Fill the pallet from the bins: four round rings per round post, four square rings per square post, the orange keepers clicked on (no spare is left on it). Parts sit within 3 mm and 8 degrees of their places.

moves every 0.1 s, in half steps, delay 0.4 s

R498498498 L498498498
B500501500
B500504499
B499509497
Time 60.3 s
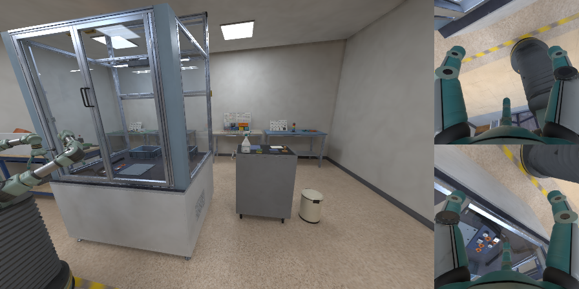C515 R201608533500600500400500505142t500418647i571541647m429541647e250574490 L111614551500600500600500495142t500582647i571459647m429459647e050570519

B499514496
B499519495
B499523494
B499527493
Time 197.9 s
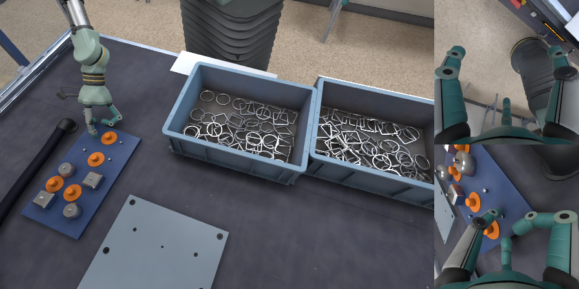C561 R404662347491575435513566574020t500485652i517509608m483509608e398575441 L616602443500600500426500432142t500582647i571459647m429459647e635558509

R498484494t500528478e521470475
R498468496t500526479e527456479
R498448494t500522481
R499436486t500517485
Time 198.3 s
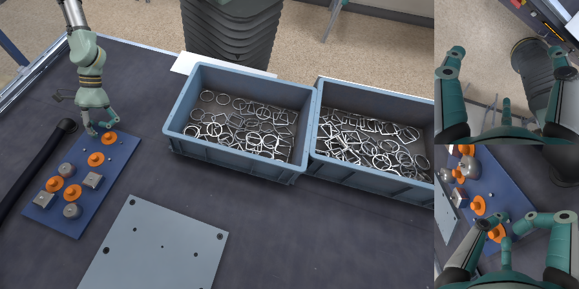C561 R404660343491576436513565575010t500501646i517509608m483509608e401572436 L615602443500600500426500432142t500582647i571459647m429459647e635558509

R499440468t500498502
R496454448t500485514
R492466440t500482516
R492474442t500485512
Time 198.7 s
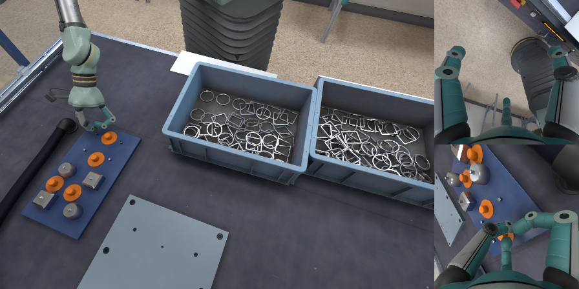C561 R403651340491577437514563576027t500525626i517509608m483509608e406563433 L615602443500600500426500432142t500582647i571459647m429459647e635558510

R494478456t500488508
R497484476
R500490492498500500500
hold
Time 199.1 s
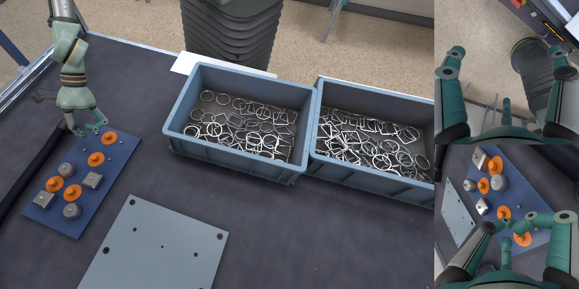C561 R402646330491578438514563576015t500508642i517509608m483509608e410562426 L615603443500600500426500432142t500582647i571459647m429459647e635558509

R500496502
hold
hold
hold
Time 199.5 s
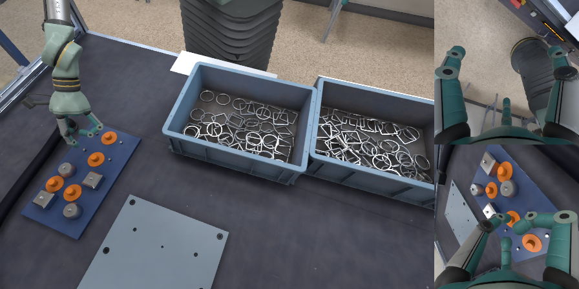C561 R402645326491577437514563576010t500501646i517509608m483509608e410564425 L615602443500600500426500432142t500582647i571459647m429459647e635558509

hold
R507498480502504500500
R514500456502508500500
R523504425504514500500
R527508407506516500500
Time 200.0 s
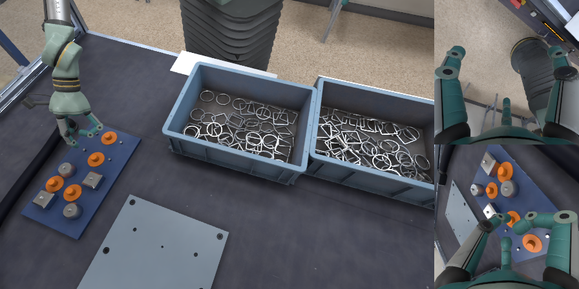C561 R402645326491577437514563576010t500501646i517509608m483509608e410564425 L615602443500600500426500432142t500582647i571459647m429459647e635558509

R525510417506516500500e533572425
R518508443502512500500e522562449
R511502462500510502500e517548465
R511500468500508502500
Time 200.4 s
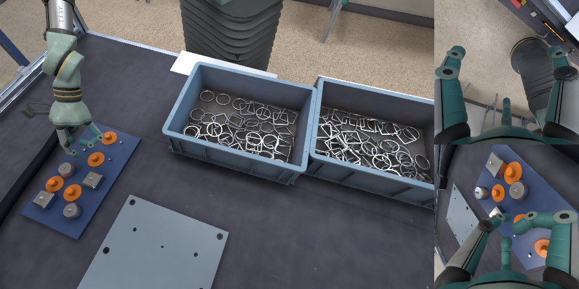C561 R406646311486580441521561577010t500501646i517509608m483509608e415571414 L616602443500600500426500432142t500582647i571459647m429459647e635558509

R511502468502508500500
R509508466502508500500
R507522472e529542465
R505536478
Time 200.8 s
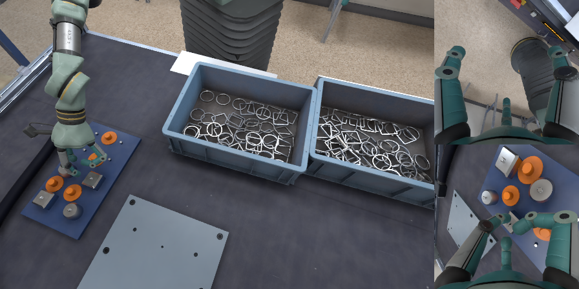C561 R408648303482580443525560576010t500501646i517509608m483509608e419580406 L615602443500600500426500432142t500582647i571459647m429459647e635558509

R507542484
R504538492
R504528502e519504483
R506516508e508498494
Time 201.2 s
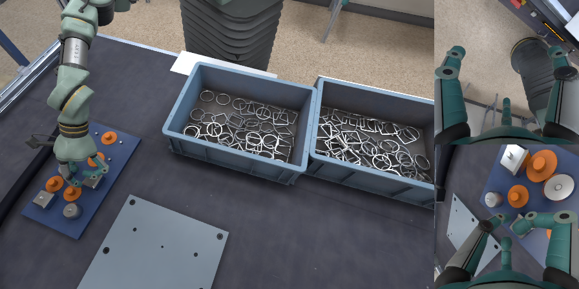C561 R409652298480581445527559576010t500501646i517509608m483509608e424588399 L615603443500600500426500432142t500582647i571459647m429459647e635558509

R505506514500502500500e500498500
R507500522e488498510
R507498528e477498521
R507498526e481496515
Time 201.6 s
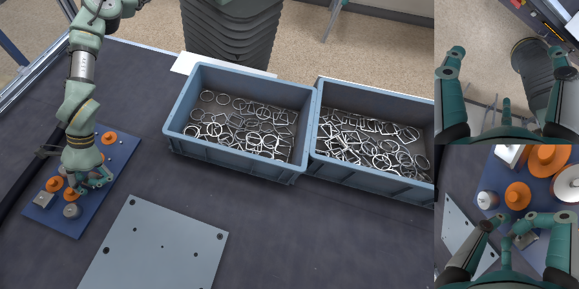C561 R410659296480581445527559576010t500501646i517509608m483509608e427590397 L615602443500600500426500432142t500582647i571459647m429459647e635558509

Rm501501500
hold
Rt500505497
Rt500506497
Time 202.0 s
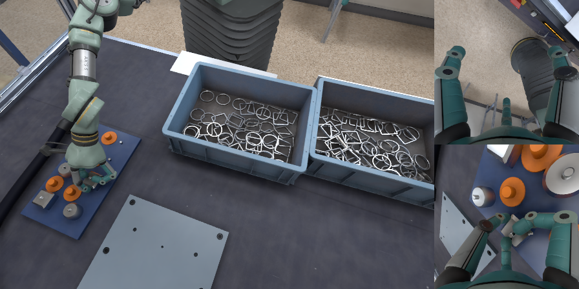C561 R411659299480581445528559576012t500497648i517509608m483509608e423590400 L615602443500600500426500432142t500582647i571459647m429459647e635558509

Rt500507496
R503496514t500508496
R507496520t500508495
R511496524500498500500t500509495
R513496529t500511494
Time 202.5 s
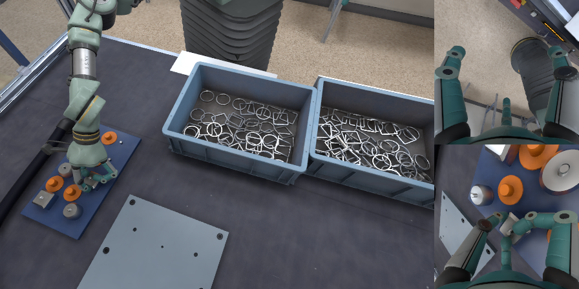C561 R411659299479581445528559576012t500496649i517509608m483509608e423589400 L615603443500600500426500432142t500582647i571459647m429459647e635558509

R513496530m501502501
R515496535t500518491
R519496541
R524494549502498500500t500523489
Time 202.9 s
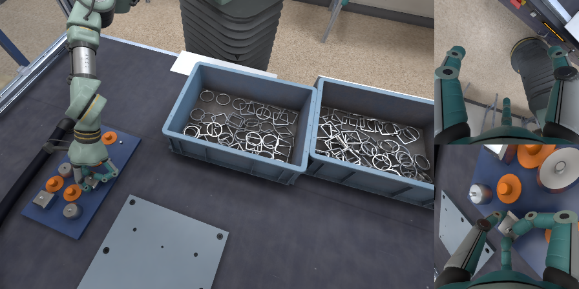C561 R412660301480581445528559576016t500490651i517509608m483509608e422587401 L615602442500600500426500432142t500582647i571459647m429459647e635558510

R526494555502496500500t500525488
R526494557502496498500t500526487m500500501
R526496559502496498500t500527486
R524496559502496498500t500524487m499499501
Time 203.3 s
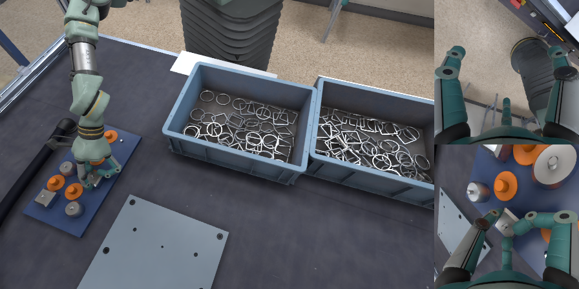C561 R414660305480581444528559576019t500486653i517509608m484511608e421581403 L615603442500600500426500432142t500582647i571459647m429459647e635558510

R524498559502496500500t500526485
R524496559504496500500t500527484m499499500
R526496559t500528483
R528496561504498498500t500530482i499501501m500500499
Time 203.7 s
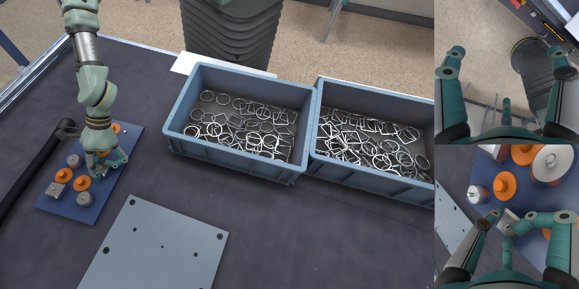C561 R418659312482581444526558577017t500488652i517509608m484511609e421573406 L615602443500600500426500432142t500582647i571459647m429459647e635558510

R526498561502496498500t500530480
R526498561t500531479
R526498561502496500500t500532478
R524498561t500533476
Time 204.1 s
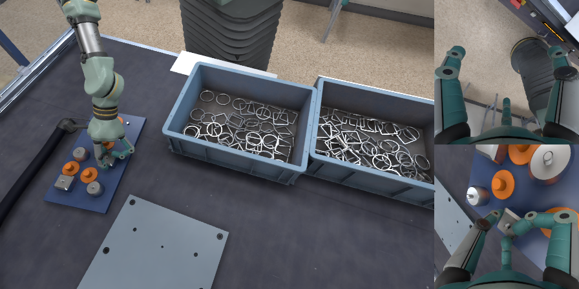C561 R422659321483582445524557578017t500490652i517509608m483510609e421567409 L615603443500600500426500432142t500582647i571459647m429459647e635558510

R524498561504496498500t500533475i498501502
R522498563504496498500t500533475
R522498563506494498500
R520500563506494498500
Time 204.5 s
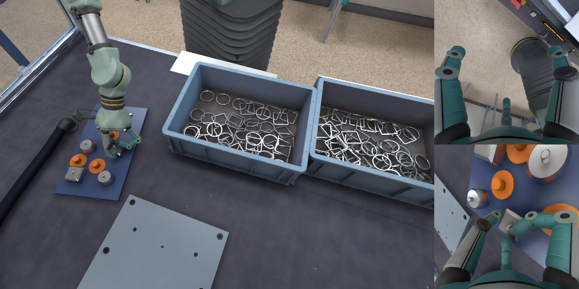C561 R425659329484582445522557579015t500492650i518509607m483510608e419563413 L615603443500600500426500432142t500582647i571459647m429459647e635558510

R518500565506496498500i497502502
R516500565504496498500t500531476
R516500567506496498500t500530476i496503502
R516500567506496498500
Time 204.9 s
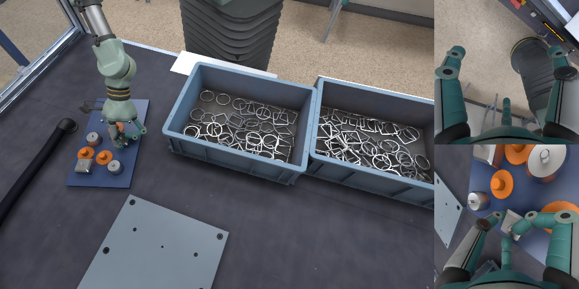C561 R429659337487583446519555581013t500495649i518509608m483510608e418560417 L615603443500600500426500432142t500582647i571459647m429459647e635558510

R515500569506496498500i496504502
R516500567506496498500t500529477
R514500567506496498500t500529477e497486518
R514500567506496498500t500528477e499486518
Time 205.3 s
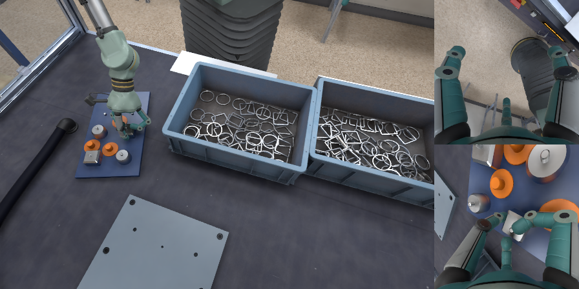C561 R431659344489584447516554583012t500497648i517508608m483510608e416557421 L615603443500600500426500432142t500582647i571459647m429459647e635558510

R514500567506496498500t500527478i496504501e497488518
R514500567506496498500i496505500e495490518
R515500569506496498500
R515500569506496498500t500526479
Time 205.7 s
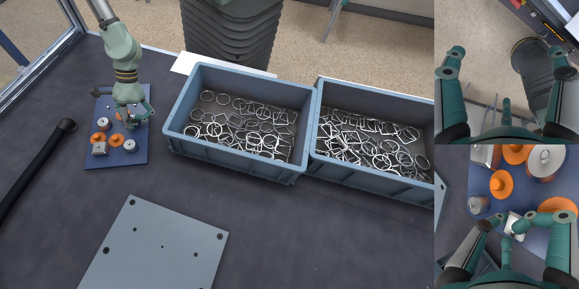C561 R433659352492586449513552585010t500500647i517509609m483510608e416555425 L615603443500600500426500432142t500582647i571459647m429459647e635558510

R514500567506496498500
R514500561506496498500t500526480
R510500548
Rt500525481
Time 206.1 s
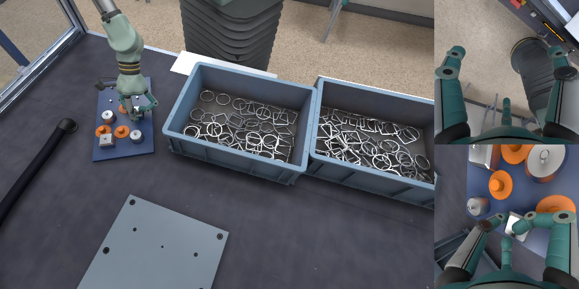C561 R435659360494587451510549586010t500500647i516509608m483510608e414553429 L615602443500600500426500432142t500582647i571459647m429459647e635558510

R503500524i497504501
Rt500523482
Rt500522483
Ri497503501
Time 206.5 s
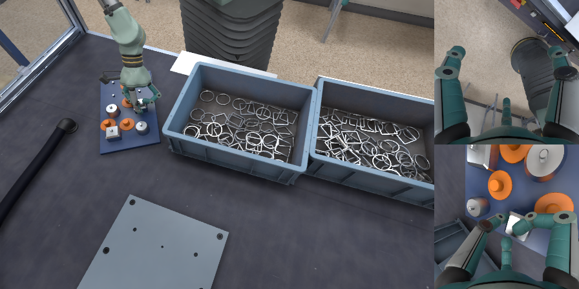C561 R437659367496588453507547588010t500501647i516510608m483510608e414551432 L615602443500600500426500432142t500582647i571459647m429459647e635558510

R502500510t500521484
R502500498500502500500
R503500486t500520485i497502501
R503496480
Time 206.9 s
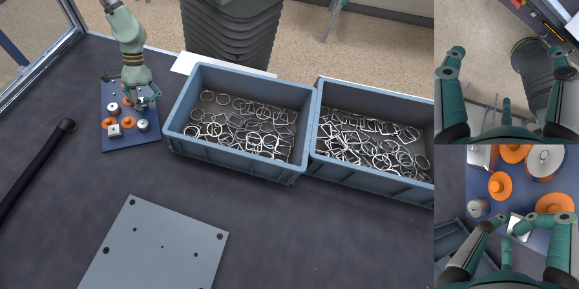C561 R437659368496588453507547588011t500502646i516510608m483510608e414551432 L615603443500600500426500432142t500582647i571459647m429459647e635558510

R503484482t500513488i498501501e521486481
R502462488t500509491e532464493
R500438492t500505494i500499500e550440504
R500418490t500500499i502497499
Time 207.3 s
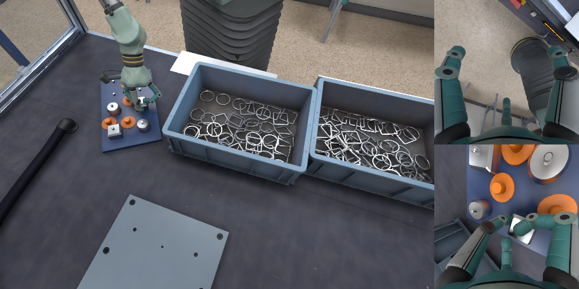C561 R437659365496588453507547588017t500511641i515512608m483510608e415552430 L615602443500600500426500432142t500582647i571459647m429459647e635558509

R505416484t500490509
R507430482t500486512e576436497
R505454486t500485511e552462496
Rt500490506e524484497
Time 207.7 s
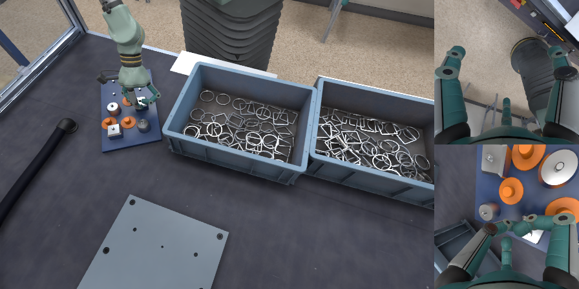C561 R437652363496588453508547588022t500519632i514512609m483510608e423542430 L615603443500600500426500432142t500582647i571459647m429459647e635558509

Rt500494503
hold
R500496504
hold
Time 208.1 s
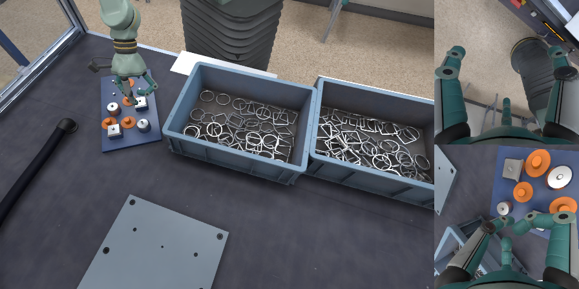C561 R439640359496588453508547588011t500502646i516509608m483510608e433533430 L616603443500600500426500432142t500582647i571459647m429459647e635558509

hold
hold
hold
hold
